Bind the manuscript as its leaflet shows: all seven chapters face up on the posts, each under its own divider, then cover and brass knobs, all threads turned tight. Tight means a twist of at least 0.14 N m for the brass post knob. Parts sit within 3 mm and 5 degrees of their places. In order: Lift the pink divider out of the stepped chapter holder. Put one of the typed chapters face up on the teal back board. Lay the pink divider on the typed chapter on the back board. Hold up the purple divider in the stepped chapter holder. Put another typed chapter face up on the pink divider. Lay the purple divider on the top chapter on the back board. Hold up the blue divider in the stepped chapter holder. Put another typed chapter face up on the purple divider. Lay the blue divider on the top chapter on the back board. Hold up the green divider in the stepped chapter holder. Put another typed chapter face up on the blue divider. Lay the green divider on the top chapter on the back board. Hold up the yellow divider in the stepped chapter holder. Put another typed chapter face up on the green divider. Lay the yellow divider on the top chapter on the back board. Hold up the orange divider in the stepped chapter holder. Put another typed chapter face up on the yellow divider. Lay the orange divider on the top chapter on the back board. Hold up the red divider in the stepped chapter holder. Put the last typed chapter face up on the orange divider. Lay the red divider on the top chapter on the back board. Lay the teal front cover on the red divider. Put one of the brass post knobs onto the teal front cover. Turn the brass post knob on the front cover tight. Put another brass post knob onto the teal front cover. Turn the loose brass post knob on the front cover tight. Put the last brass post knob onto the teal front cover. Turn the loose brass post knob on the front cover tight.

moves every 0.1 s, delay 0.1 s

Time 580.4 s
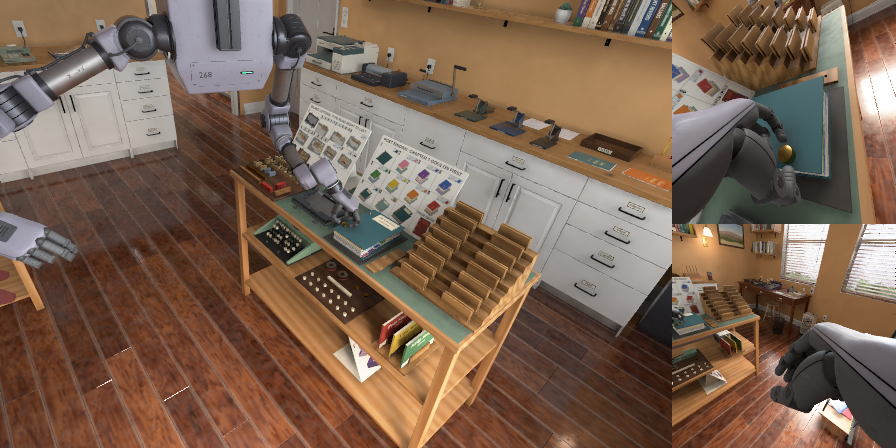C535 R369638409533585541590485459014t515532625i522562625m505561626r489540566l473537560e314588475 L527701544498600499401498513019t516477609i523430610m505457574r489460566l473462559e454631612

L499501500501437499500t500497499i500504499
L498501499502442499500t500500499i500501500
L498501499502450500500t500500499i500501500
L499500500502461500500t500495499i499506498m500500498r500500498l500500498
